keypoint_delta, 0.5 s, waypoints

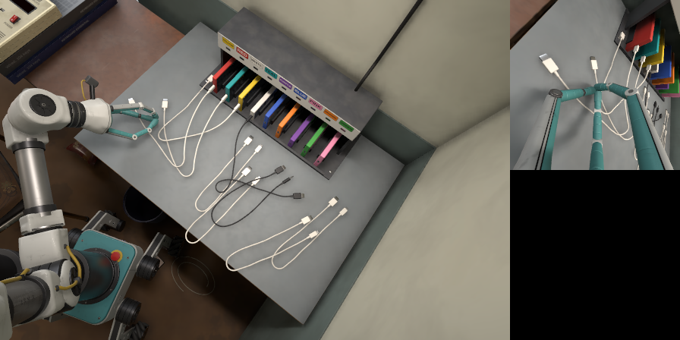R -219 819 405, 63 71 32, 71 -35 -61, 0, tips 0 -4 199, 8 -1 200, 3 6 198. Base. Camera 841, 8 95 31, 100 -8 0

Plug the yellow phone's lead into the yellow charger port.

R527468531485508512514493487t500487500i506510499m483503501 B500500500
